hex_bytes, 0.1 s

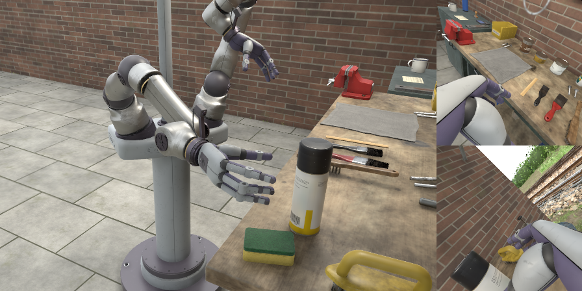R 107 339 650, 99 10 -11, -11 -1 -99, 106, tips 16 -13 135, 28 115 137, 6 115 138, -18 116 134. L 147 260 1212, 22 68 -70, -84 -24 -49, 106, tips 17 12 136, 28 -115 137, 6 -116 138, -18 -116 134. Camera 473, 1 41 91, 100 -3 0

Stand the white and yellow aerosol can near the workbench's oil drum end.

86780471B800800800000800800800800800800800800800800800800800800800800800800000800800800800800800800800800800800800
